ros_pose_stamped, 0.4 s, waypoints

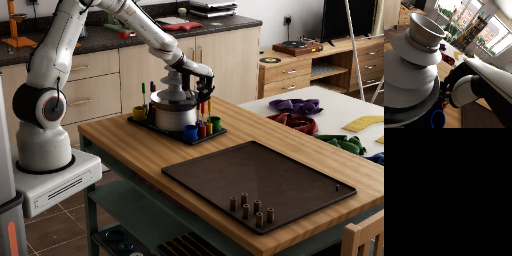R 748 -87 1016, 13 -3 -99, 91 -40 13, 12, tips 21 49 177, 34 82 178, 9 81 178, -14 59 85, -30 57 77. Base. Camera -938 -1165 1703, 78 51 -37, 55 -84 0
pose: {position: {x: 0.7485, y: -0.0874, z: 1.0161}, orientation: {x: 0.836, y: 0.544, z: 0.046, w: 0.047}}
gripper: {position: 0.0117}
thumb: {thumb_x: 0.0209, thumb_y: 0.0487, thumb_z: 0.1769}
index: {index_x: 0.0338, index_y: 0.0824, index_z: 0.1781}
middle: {middle_x: 0.0086, middle_y: 0.0810, middle_z: 0.1776}
ring: {ring_x: -0.0142, ring_y: 0.0590, ring_z: 0.0852}
little: {little_x: -0.0304, little_y: 0.0572, little_z: 0.0772}
base: {forward: 0.0000, left: 0.0000, turn_left: 0.000}

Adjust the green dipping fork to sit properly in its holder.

pose: {position: {x: 0.7487, y: -0.0870, z: 1.0240}, orientation: {x: 0.836, y: 0.544, z: 0.043, w: 0.048}}
gripper: {position: 0.0167}
thumb: {thumb_x: 0.0208, thumb_y: 0.0466, thumb_z: 0.1769}
index: {index_x: 0.0338, index_y: 0.0848, index_z: 0.1781}
middle: {middle_x: 0.0086, middle_y: 0.0831, middle_z: 0.1776}
ring: {ring_x: -0.0144, ring_y: 0.0589, ring_z: 0.0851}
little: {little_x: -0.0298, little_y: 0.0574, little_z: 0.0768}
base: {forward: 0.0001, left: 0.0002, turn_left: 0.000}
